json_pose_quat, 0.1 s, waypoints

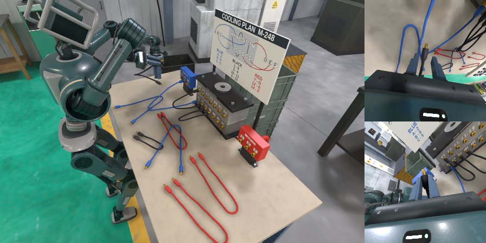R 437 34 316, 92 -5 -39, -24 -86 -45, 16. L 458 124 172, -10 -39 -92, 21 -91 36, 31. Base. Camera 109 -960 808, 32 67 -67, 90 -43 1
{"right": {"position": [0.437, 0.034, 0.316], "rotation": [0.124, -0.801, 0.234, -0.537], "gripper": 0.016}, "left": {"position": [0.458, 0.124, 0.172], "rotation": [0.193, 0.974, 0.095, -0.072], "gripper": 0.031}, "base": [0.000, 0.000, 0.000]}

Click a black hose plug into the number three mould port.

{"right": {"gripper": 0.000}, "left": {"position": [0.456, 0.113, 0.149], "rotation": [0.192, 0.975, 0.094, -0.065]}}
